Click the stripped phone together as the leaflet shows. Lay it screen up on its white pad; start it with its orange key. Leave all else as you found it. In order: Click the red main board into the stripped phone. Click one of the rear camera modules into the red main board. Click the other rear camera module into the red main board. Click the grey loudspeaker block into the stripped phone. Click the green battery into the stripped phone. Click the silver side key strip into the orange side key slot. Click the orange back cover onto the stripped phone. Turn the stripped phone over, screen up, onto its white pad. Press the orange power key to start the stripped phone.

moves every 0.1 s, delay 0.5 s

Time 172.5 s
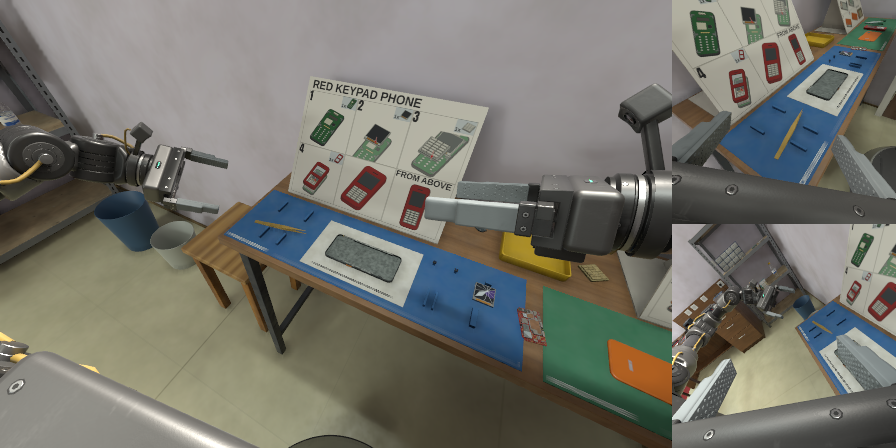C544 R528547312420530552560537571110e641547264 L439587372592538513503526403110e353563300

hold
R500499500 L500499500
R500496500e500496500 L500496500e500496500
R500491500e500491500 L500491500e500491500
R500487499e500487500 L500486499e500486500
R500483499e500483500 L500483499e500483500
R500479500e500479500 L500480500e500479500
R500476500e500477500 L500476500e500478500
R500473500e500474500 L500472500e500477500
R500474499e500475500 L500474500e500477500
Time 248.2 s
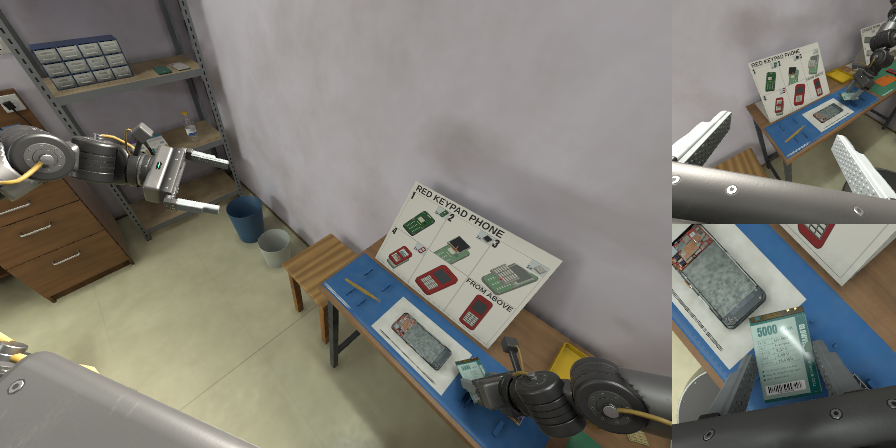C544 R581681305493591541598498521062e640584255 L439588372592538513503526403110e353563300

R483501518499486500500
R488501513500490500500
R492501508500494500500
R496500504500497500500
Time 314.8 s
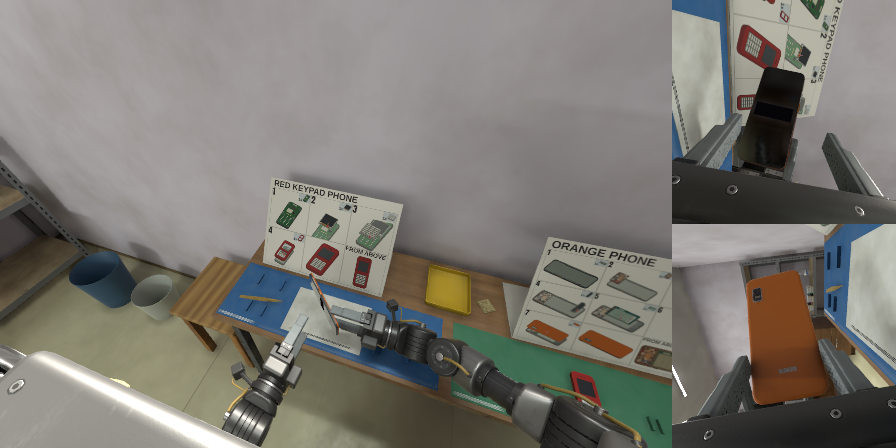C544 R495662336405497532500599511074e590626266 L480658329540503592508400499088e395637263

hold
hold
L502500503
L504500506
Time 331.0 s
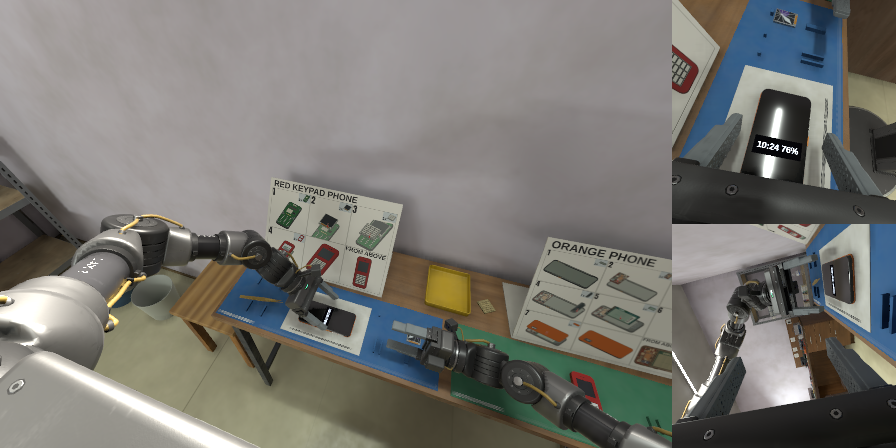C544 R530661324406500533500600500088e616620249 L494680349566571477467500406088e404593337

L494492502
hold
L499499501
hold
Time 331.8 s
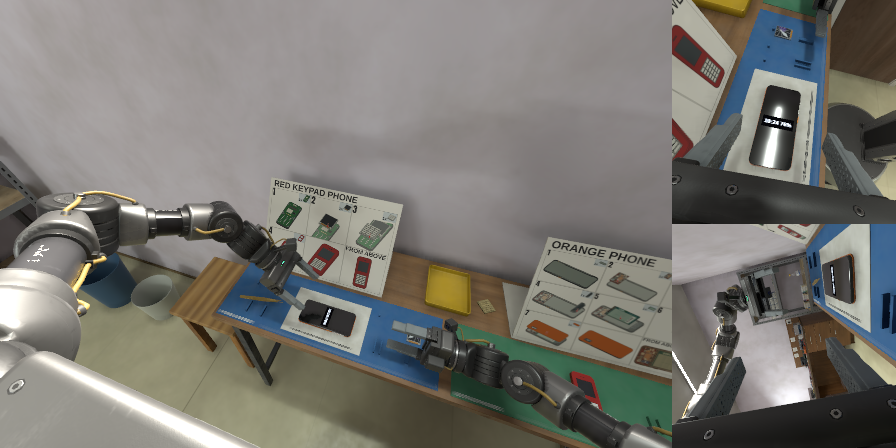C544 R530661324406500533500600500088e616620249 L481662353567571476467500406088e391581336

hold
hold
hold
hold
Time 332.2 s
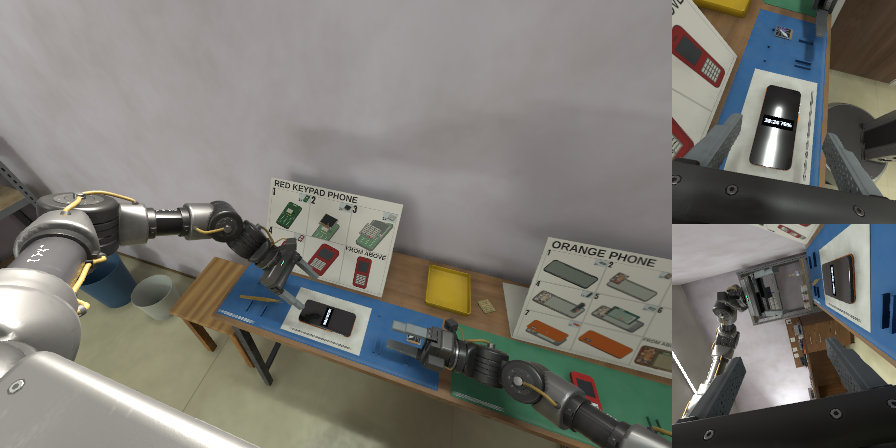C544 R530661324406500533500600500088e616620249 L481662354566571476467500406088e391581336

hold
hold
hold
hold
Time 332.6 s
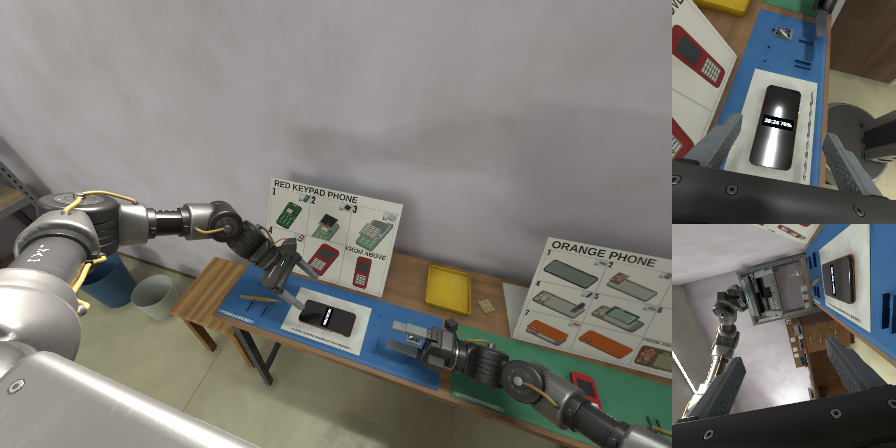C544 R530661324406500533500600500088e616620249 L481662354566571476467500406088e391581336

done
